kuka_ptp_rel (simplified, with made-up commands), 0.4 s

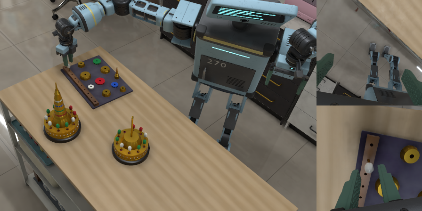R joints 93 101 -88 68 -80 77 64, 247 -778 88, 1 0 -100, -99 15 -1, 29. L joints 8 143 43 108 144 -89 45, 364 234 427, 0 0 -100, 0 -100 0, 110. Torso joints 452. Base. Camera 1525 57 1356, -67 -17 -72, -34 94 9

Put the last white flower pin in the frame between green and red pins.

R: PTP_REL {A1 -1.38, A2 -1.06, A3 -2.63, A4 -0.99, A5 1.93, A6 -3.54, A7 -0.64}
